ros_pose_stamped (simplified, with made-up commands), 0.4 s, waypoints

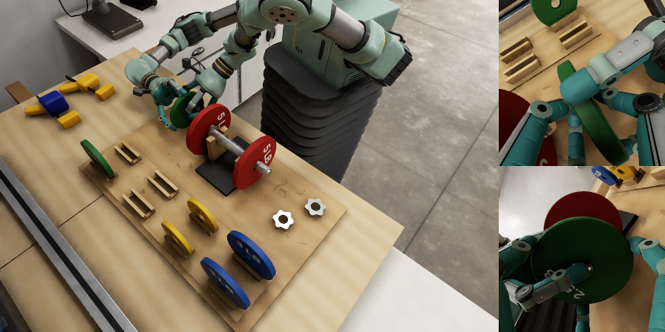R 502 -74 104, -23 97 -2, 0 -2 -100, 113, tips 0 -65 147, 56 34 146, -54 33 147. L 505 -58 107, 75 -5 -65, 8 -98 16, 11, tips 0 24 145, -3 0 138, -5 -14 144. Base. Camera 720 585 738, -33 -49 -81, -83 55 1
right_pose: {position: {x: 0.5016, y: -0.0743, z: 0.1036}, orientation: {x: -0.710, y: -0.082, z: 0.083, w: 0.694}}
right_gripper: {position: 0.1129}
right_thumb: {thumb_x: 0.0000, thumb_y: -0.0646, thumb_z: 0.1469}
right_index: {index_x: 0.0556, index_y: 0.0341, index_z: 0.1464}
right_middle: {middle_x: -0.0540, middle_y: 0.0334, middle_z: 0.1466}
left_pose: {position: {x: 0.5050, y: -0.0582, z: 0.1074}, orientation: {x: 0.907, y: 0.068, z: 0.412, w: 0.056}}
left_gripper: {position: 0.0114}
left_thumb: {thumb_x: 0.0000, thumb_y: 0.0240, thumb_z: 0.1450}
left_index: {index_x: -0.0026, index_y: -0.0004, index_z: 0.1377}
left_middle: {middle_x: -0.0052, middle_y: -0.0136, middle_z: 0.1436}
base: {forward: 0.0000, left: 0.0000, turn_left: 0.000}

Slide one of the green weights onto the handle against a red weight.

right_pose: {position: {x: 0.5009, y: -0.0738, z: 0.1067}, orientation: {x: -0.709, y: -0.083, z: 0.083, w: 0.695}}
right_gripper: {position: 0.0983}
right_thumb: {thumb_x: 0.0000, thumb_y: -0.0347, thumb_z: 0.1455}
right_index: {index_x: 0.0158, index_y: 0.0089, index_z: 0.1403}
right_middle: {middle_x: -0.0139, middle_y: 0.0059, middle_z: 0.1385}
left_pose: {position: {x: 0.4993, y: -0.0593, z: 0.1118}, orientation: {x: 0.907, y: 0.068, z: 0.411, w: 0.057}}
left_gripper: {position: 0.0519}
left_thumb: {thumb_x: 0.0000, thumb_y: 0.0328, thumb_z: 0.1467}
left_index: {index_x: 0.0295, index_y: -0.0164, index_z: 0.1462}
left_middle: {middle_x: -0.0260, middle_y: -0.0160, middle_z: 0.1467}
base: {forward: -0.0001, left: 0.0000, turn_left: 0.000}
